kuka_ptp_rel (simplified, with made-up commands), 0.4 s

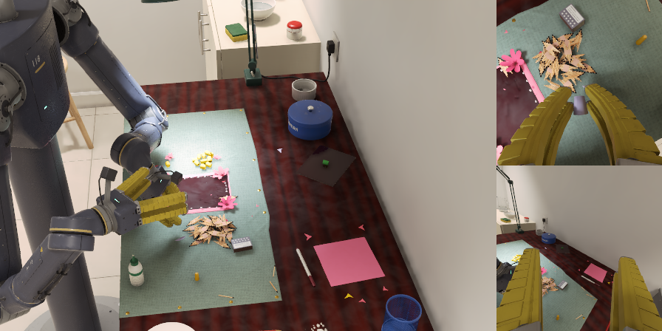R joints 2 24 30 135 -114 87 -60, 456 -285 373, 65 76 -7, 76 -64 10, 110. L joints 27 11 -72 121 53 -134 -66, 407 -52 56, 49 -9 -87, -19 -98 0, 20. Camera 770 -1362 1324, -10 77 -63, 99 12 -1

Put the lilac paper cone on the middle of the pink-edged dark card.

R: PTP_REL {A1 0.02, A2 0.00, A3 -0.03, A4 0.04, A5 -0.05, A6 0.00, A7 0.04}
L: PTP_REL {A1 0.36, A2 1.95, A3 1.96, A4 2.82, A5 3.05, A6 -1.48, A7 -0.57}
L: GRIP(14.7)
